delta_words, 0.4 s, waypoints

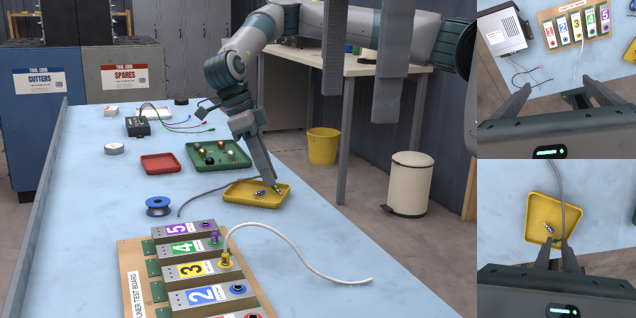R 70 378 957, 39 92 -7, 17 0 99, 23. L 128 100 497, 0 100 0, -18 0 98, 128. Camera 417, 0 33 94, 100 0 0

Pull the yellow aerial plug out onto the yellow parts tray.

R left 1 up 27 tipleft 1 open 4
